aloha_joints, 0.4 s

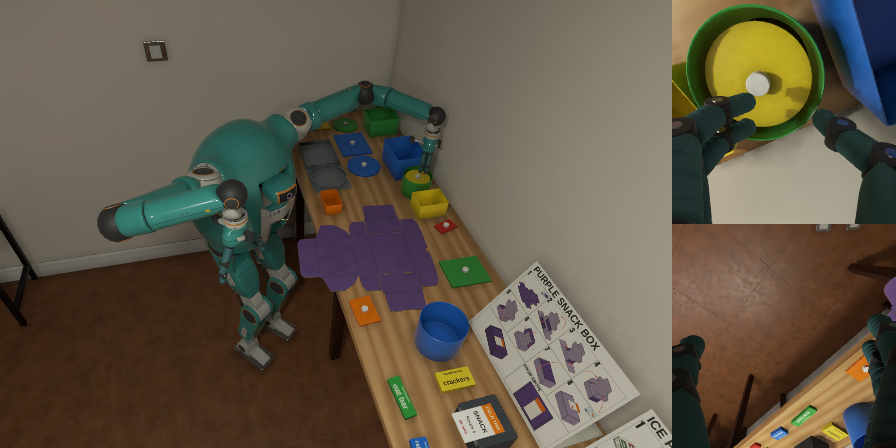R joints 108 109 -68 120 120 -106 -50, 300 -377 303, 0 0 -100, 0 100 0, 126, tips 0 -75 146, 12 74 147, -12 74 147. L joints 70 91 -62 73 99 -87 -73, 453 563 121, 0 0 -100, -29 96 0, 46, tips 0 32 145, 12 -31 147, -12 -31 146. Torso joints 477. Base. Camera 910 -961 1241, -35 63 -69, 84 53 5
[1.224, 1.582, -1.085, 1.281, 1.734, -1.524, -1.268, 0.36, 0.000, 0.032, 0.145, 0.012, -0.031, 0.147, -0.012, -0.031, 0.146, 1.884, 1.901, -1.190, 2.091, 2.100, -1.844, -0.874, 1.00, 0.000, -0.075, 0.146, 0.012, 0.074, 0.147, -0.012, 0.074, 0.147, 0.477, 0.000, 0.000, 0.000]

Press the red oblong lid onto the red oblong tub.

[1.233, 1.572, -1.085, 1.281, 1.725, -1.533, -1.255, 0.36, 0.000, 0.032, 0.145, 0.012, -0.030, 0.146, -0.012, -0.031, 0.146, 1.875, 1.901, -1.198, 2.076, 2.092, -1.839, -0.894, 1.00, 0.000, -0.075, 0.146, 0.012, 0.074, 0.147, -0.012, 0.074, 0.147, 0.477, 0.008, -0.010, -0.029]
